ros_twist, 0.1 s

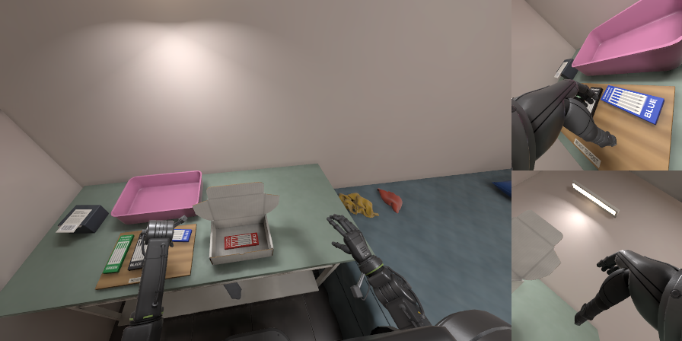R 374 -315 207, 81 25 -53, 50 16 85, 81, tips 13 -10 103, 18 89 104, 3 90 105, -11 90 102, -24 88 86. L 487 294 109, 0 0 -100, -64 -77 0, 69, tips 13 2 105, 18 -80 105, 3 -80 105, -11 -80 102, -23 -81 89. Base. Head -9 43. Camera 133 -14 757, 72 -11 -68, -15 -99 0

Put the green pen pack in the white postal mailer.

right_twist: {linear: {x: 0.000, y: 0.000, z: 0.000}, angular: {x: 0.00, y: 0.00, z: 0.00}}
right_gripper: {position: 0.081}
right_thumb: {thumb_x: 0.000, thumb_y: 0.000, thumb_z: 0.000}
right_index: {index_x: 0.000, index_y: 0.000, index_z: 0.000}
right_middle: {middle_x: 0.000, middle_y: 0.000, middle_z: 0.000}
right_ring: {ring_x: 0.000, ring_y: 0.000, ring_z: 0.000}
right_little: {little_x: 0.000, little_y: 0.000, little_z: 0.000}
left_twist: {linear: {x: 0.018, y: 0.224, z: -0.020}, angular: {x: -0.08, y: 0.00, z: 0.61}}
left_gripper: {position: 0.069}
left_thumb: {thumb_x: 0.000, thumb_y: 0.000, thumb_z: 0.000}
left_index: {index_x: 0.000, index_y: 0.000, index_z: 0.000}
left_middle: {middle_x: 0.000, middle_y: 0.000, middle_z: 0.000}
left_ring: {ring_x: 0.000, ring_y: 0.000, ring_z: 0.000}
left_little: {little_x: 0.000, little_y: 0.000, little_z: 0.000}
cmd_vel: {linear: {x: 0.000, y: 0.000}, angular: {z: 0.00}}
head: {pan: 0.00, tilt: 0.00}
